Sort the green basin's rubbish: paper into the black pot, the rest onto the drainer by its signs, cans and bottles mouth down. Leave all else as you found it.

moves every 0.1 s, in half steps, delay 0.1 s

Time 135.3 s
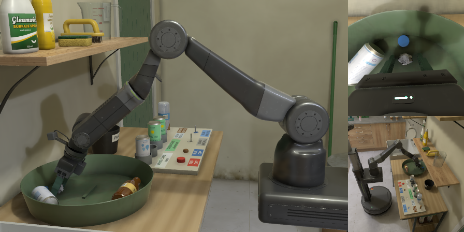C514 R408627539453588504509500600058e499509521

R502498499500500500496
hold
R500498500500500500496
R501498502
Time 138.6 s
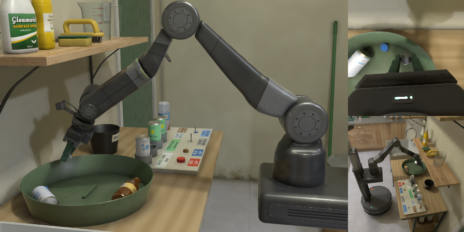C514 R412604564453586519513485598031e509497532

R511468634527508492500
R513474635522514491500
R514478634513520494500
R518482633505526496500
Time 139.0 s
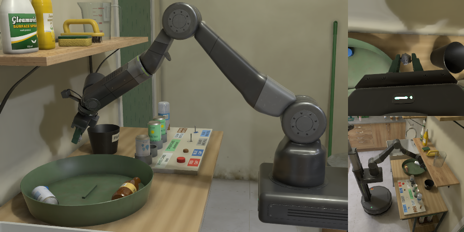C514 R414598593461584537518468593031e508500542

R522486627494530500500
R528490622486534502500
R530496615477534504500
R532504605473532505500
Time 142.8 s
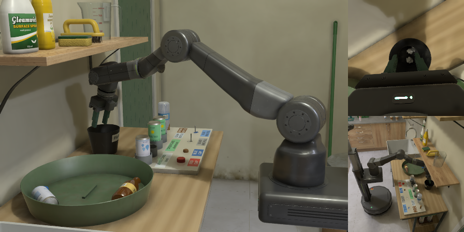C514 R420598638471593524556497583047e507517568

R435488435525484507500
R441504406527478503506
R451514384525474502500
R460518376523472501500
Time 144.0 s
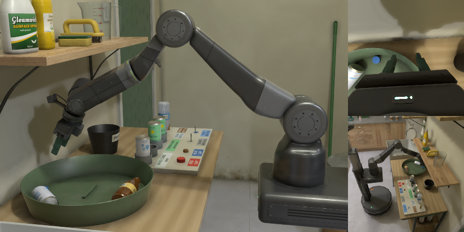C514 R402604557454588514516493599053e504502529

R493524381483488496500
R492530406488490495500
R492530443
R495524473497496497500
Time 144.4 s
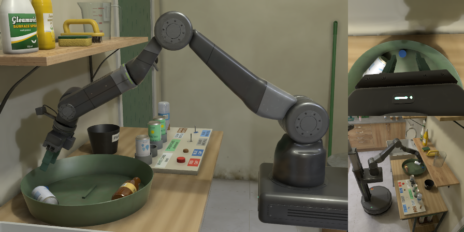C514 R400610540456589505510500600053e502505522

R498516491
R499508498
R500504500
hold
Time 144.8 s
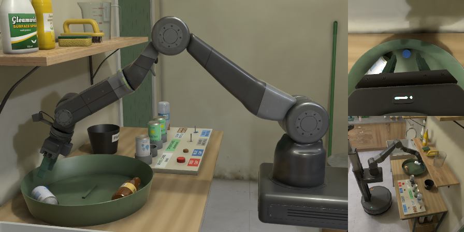C514 R400612539456590504509500600053e501507521

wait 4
R503498503
hold
hold
hold
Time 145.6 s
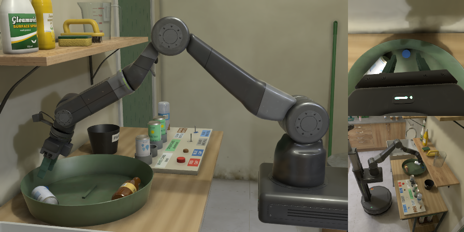C514 R400612539456590504509500600053e501507521

R501508502
R498518501
R494530502
R493536501498500501500
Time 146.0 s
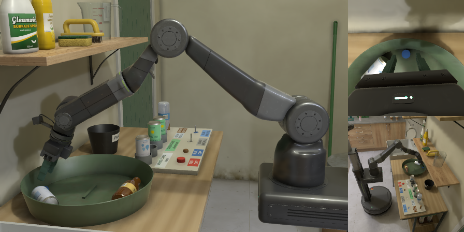C514 R399616539456590504509500600053e499510521

R493542501
R493540501
R494532502
R496520501
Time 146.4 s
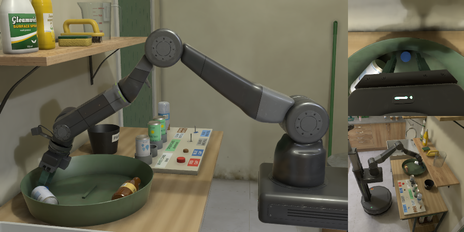C514 R397625540456590503509501600053e495516522

R500510500
R500504500
hold
R501500502
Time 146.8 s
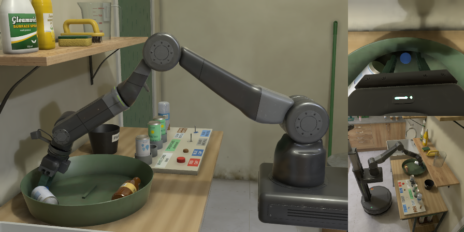C514 R397626540456590503509501600053e495518522

R503500500500500500474
hold
hold
hold
hold
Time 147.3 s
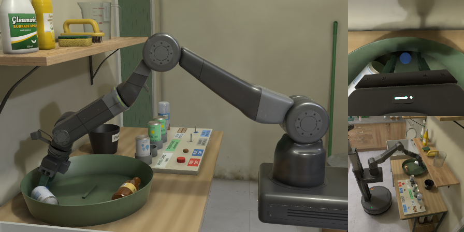C514 R397627540456590503509501600039e495518522

hold
hold
hold
R503478500500500500496
R506458500
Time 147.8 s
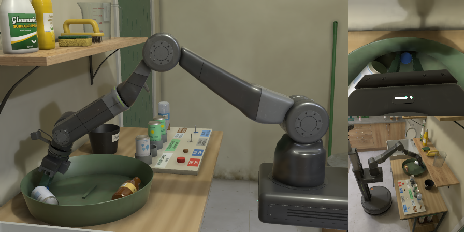C514 R397626540456590504509501600030e495517522

R513446502
R522448510
R543438531500502500500
R569432548
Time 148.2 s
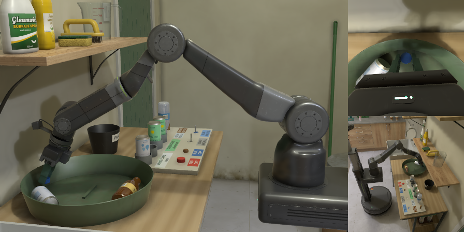C514 R400616541456590504509500600030e501507523

R587432562498502501500
R595440568496502501500
R596448573497504503500
R596452573497504503500
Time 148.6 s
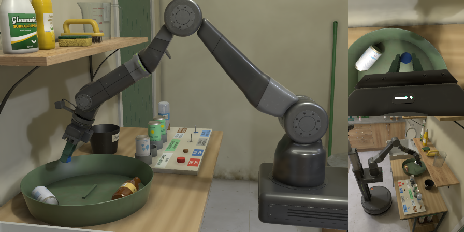C514 R421601557454589503511503599030e515489531

R599456573498504504500
R600460574501506504500
R600464577501508504500
R601468579501510504500
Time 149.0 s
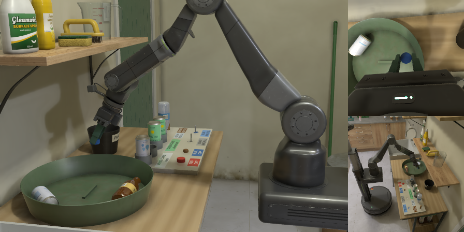C514 R442592572451587505515503599030e530478538

R603474580502512506500
R604478579502514506500
R604486579504514505500
R603492580504516505500
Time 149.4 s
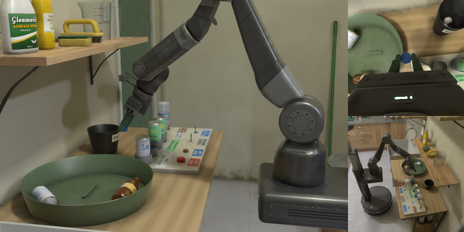C514 R464588590448585511524503597030e544470544

R603502580504518502500
R605512580504520502500
R603528577504520499500
R600542574503520497500
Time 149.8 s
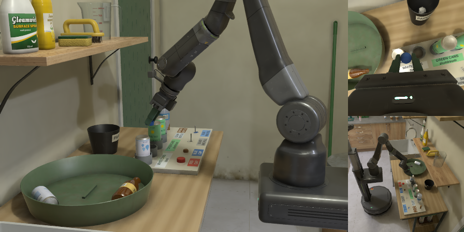C514 R486591607449584520537501593030e553468550

R595556571500518494500
R589568565499518493500
R577576555496516490500
R563578541495514488500
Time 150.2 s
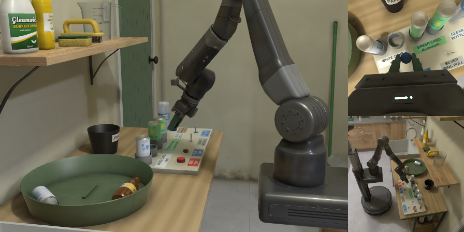C514 R502602620455586525548500588030e552474563

R542568527495510491500
R525554513495506494500
R512534505496502495500
R504518499
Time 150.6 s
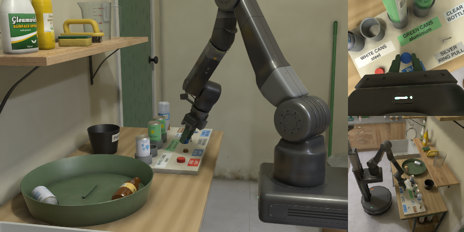C514 R510617625462589524553500585030e548480573

R502506499499500498500
R500502497
hold
hold
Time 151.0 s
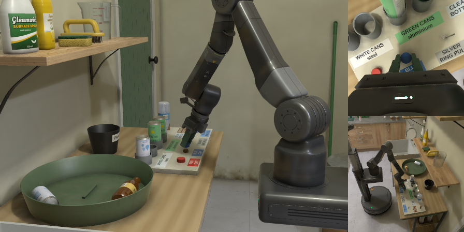C514 R510618625462590523553501585030e547481573

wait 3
R500498494
hold
hold
R502498499
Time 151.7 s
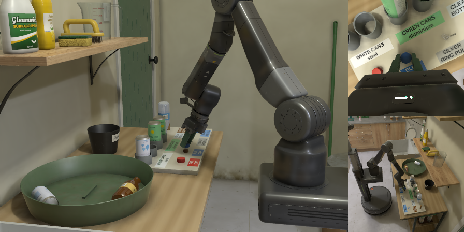C514 R510618625462590523553501585030e547481573

hold
R502500499
R503502500
R503504500500502500500
R503506500
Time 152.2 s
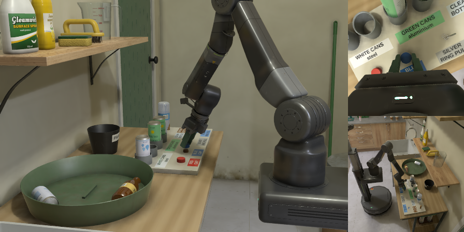C514 R511619625463590523554501584030e547481574

R502508499
R502512499
R500514497
R500514497
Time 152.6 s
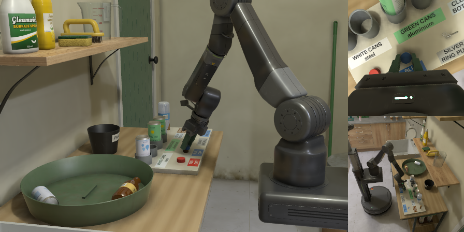C514 R511621625463590523554501584030e546483575

R500510497
R502506499
R502502499
hold
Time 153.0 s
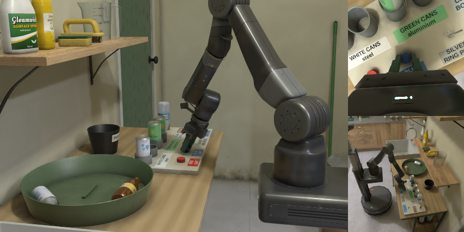C514 R511623625463590523554501584030e545484577

hold
R502498499503500500514
hold
R500498497500500500500
hold
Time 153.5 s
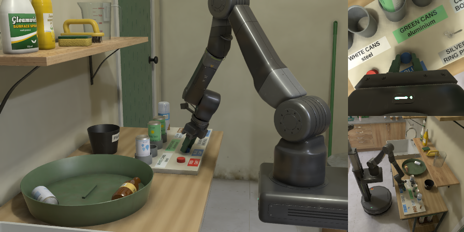C514 R511623625463590524554500584030e545484577

hold
hold
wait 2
R505482496
R506464495
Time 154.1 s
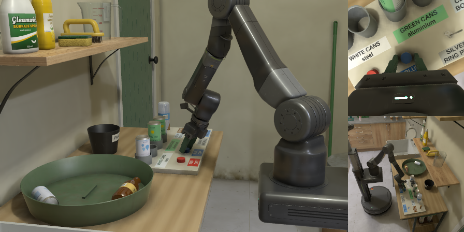C514 R511622625463590524554500584044e546484576

R506450489501498502500
R507448481501496502500
R505444451502486499500
R499442421503474497500
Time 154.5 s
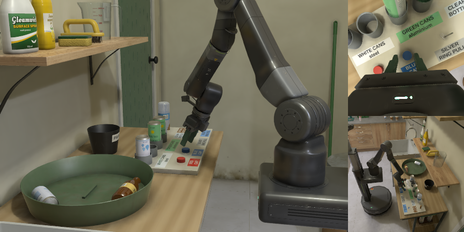C514 R512613622462589523552500585044e551476567

R491448399503460495500
R484458391502450493513
R474468392501444492500
R468476395501440492500
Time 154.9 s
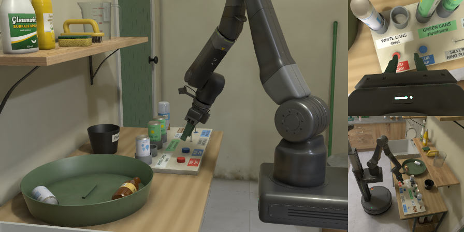C514 R509603601460591513523496597048e556468552

R463484397502438490500
R458488401501436492500
R452492403501436492500
R448496407502436493500
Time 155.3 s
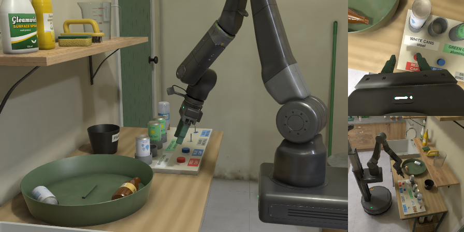C514 R500600577465594495472495596057e554466543

R445500410500436494500
R442500413502436496500
R440502414502438496500
R439506415500438497500
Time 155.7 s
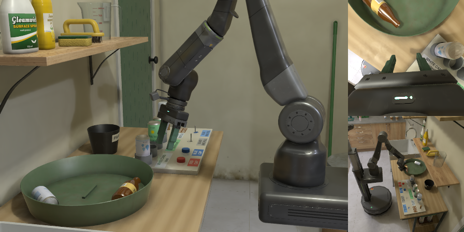C514 R489600561474595484435495576057e546468538

R436506418500438497500
R433506421502438499500
R430506423501440502500
R427508426500442503500
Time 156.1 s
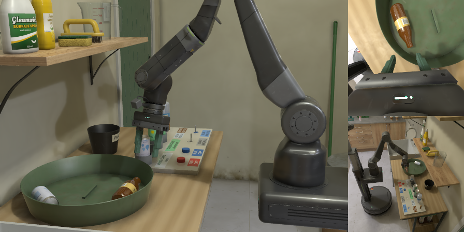C514 R474601543486596475408496539057e535474532

R421508428501442504500
R418506431501444504500
R416506432502444506500
R415506436501446507500
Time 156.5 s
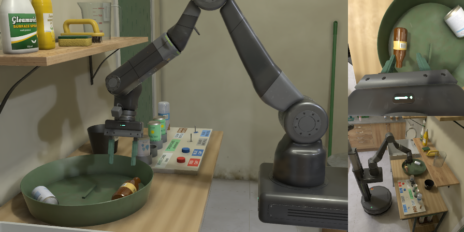C514 R455603526496596472400494492057e522482525

R410506440501448510500
R404506446501450510500
R400506447502454511500
R398508451502460514500
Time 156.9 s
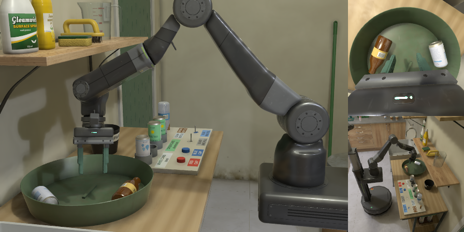C514 R437605516500596473409489460057e510495518

R402512461500468516500
R410516470499478514500
R434518483499490511500
R459516493499496508500
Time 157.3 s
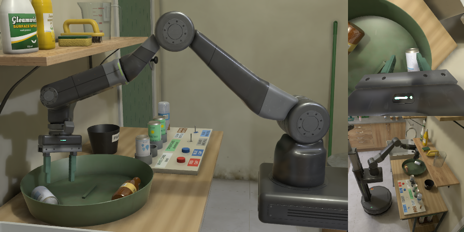C514 R415608507496596473421481441057e500508514

R482510500
R491508502
hold
hold
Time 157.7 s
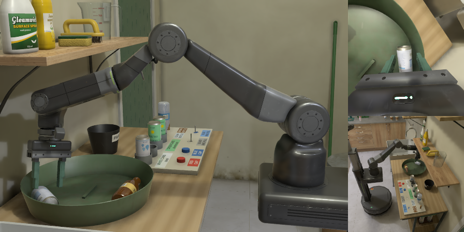C514 R412610507495596473422479441057e498512514

hold
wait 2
R503498503
hold
hold
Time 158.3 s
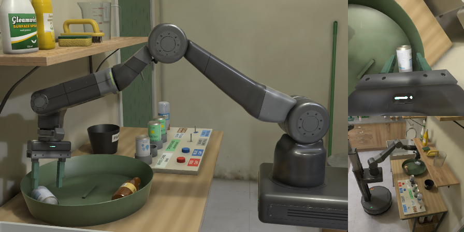C514 R412610508495596473422479441057e498511514

hold
R498508504500502500500
R495518510
R491530514
R488536513
